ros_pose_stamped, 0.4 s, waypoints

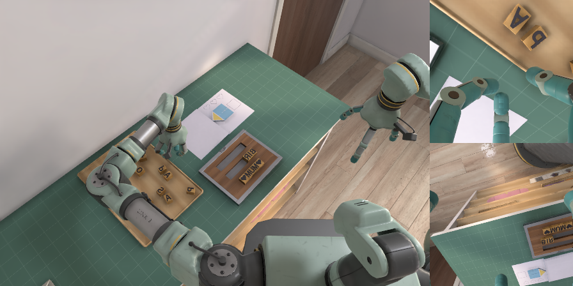R 423 -180 307, 0 0 -100, 0 100 0, 142, tips 0 -82 147, 71 41 147, -71 41 147. L 510 373 72, -1 2 -100, -42 91 2, 26, tips 0 39 147, 10 -6 147, -10 -6 147. Base. Camera -81 235 1046, 54 0 -84, 1 -100 1
right_pose: {position: {x: 0.4229, y: -0.1799, z: 0.3067}, orientation: {x: -0.001, y: -1.000, z: 0.000, w: 0.001}}
right_gripper: {position: 0.1421}
right_thumb: {thumb_x: 0.0000, thumb_y: -0.0818, thumb_z: 0.1467}
right_index: {index_x: 0.0707, index_y: 0.0407, index_z: 0.1467}
right_middle: {middle_x: -0.0708, middle_y: 0.0407, middle_z: 0.1467}
left_pose: {position: {x: 0.5104, y: 0.3732, z: 0.0724}, orientation: {x: 0.213, y: -0.977, z: -0.011, w: 0.004}}
left_gripper: {position: 0.0258}
left_thumb: {thumb_x: 0.0000, thumb_y: 0.0394, thumb_z: 0.1468}
left_index: {index_x: 0.0096, index_y: -0.0061, index_z: 0.1471}
left_middle: {middle_x: -0.0103, middle_y: -0.0059, middle_z: 0.1469}
base: {forward: 0.0000, left: 0.0000, turn_left: 0.000}

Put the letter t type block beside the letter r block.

right_pose: {position: {x: 0.4230, y: -0.1796, z: 0.3067}, orientation: {x: -0.001, y: -1.000, z: 0.000, w: 0.001}}
left_pose: {position: {x: 0.5111, y: 0.5059, z: 0.0659}, orientation: {x: 0.483, y: -0.875, z: -0.004, w: 0.000}}
left_gripper: {position: 0.0255}
left_thumb: {thumb_x: 0.0000, thumb_y: 0.0392, thumb_z: 0.1468}
left_index: {index_x: 0.0096, index_y: -0.0059, index_z: 0.1471}
left_middle: {middle_x: -0.0102, middle_y: -0.0059, middle_z: 0.1469}
